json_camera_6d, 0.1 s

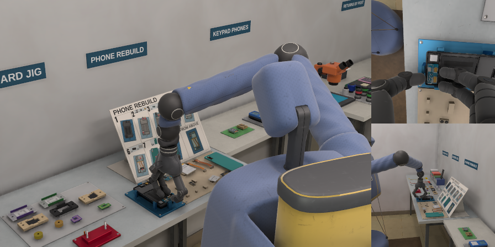R -59 261 1672, -1 92 40, -69 -29 66, 26, tips 0 -26 159, 15 23 161, -15 22 161. Base. Camera 935, 1 -92 -40
{"arm": {"position": [-0.059, 0.261, 1.672], "rotation": [-0.722, 0.269, -0.637, -0.692, -0.290, 0.661], "gripper": 0.026, "thumb": [0.000, -0.026, 0.159], "index": [0.015, 0.023, 0.161], "middle": [-0.015, 0.022, 0.161]}, "base": [0.000, 0.000, 0.000]}

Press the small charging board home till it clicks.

{"arm": {"position": [-0.058, 0.258, 1.669], "rotation": [-0.722, 0.269, -0.637, -0.692, -0.290, 0.661], "gripper": 0.026, "thumb": [0.000, -0.025, 0.159], "index": [0.015, 0.023, 0.161], "middle": [-0.015, 0.023, 0.161]}, "base": [0.000, 0.000, 0.000]}
